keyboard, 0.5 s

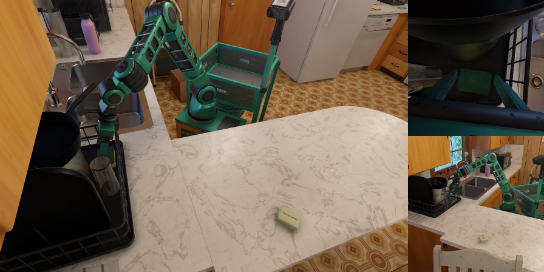R -377 686 612, -34 93 -11, -33 0 94, 98. Camera 752, 3 69 72, 100 -5 0

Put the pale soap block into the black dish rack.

> d31 r98 w4 k2 q2 j4
